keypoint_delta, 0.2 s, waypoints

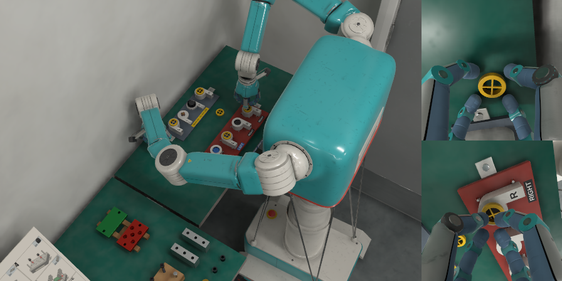R 43 1543 1203, -1 100 0, -18 0 -98, 13, tips 0 -14 123, 13 0 123, 0 13 123, -14 0 123. L -284 1602 1085, 0 100 1, -100 0 6, 40, tips 0 27 123, 27 0 123, 0 -27 123, -27 0 123. Base. Camera 2415, -5 83 56, 100 6 0

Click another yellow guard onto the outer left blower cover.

R500496500501501504499501495t500500500i501500501m500501501r499500501 L500501500500500500500500500t500500500i500500500m500500500r500500500 B500500500
